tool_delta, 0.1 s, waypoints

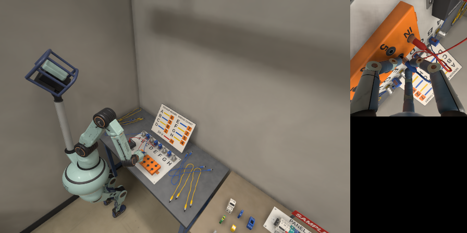R -184 1123 840, 25 62 74, 20 -79 58, 19, tips 0 -25 146, 12 4 146, -13 7 147. Base. Camera 1191, 5 64 77, 100 -7 0

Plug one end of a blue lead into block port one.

R498498505501500500484i489499495m509497496 B500500500
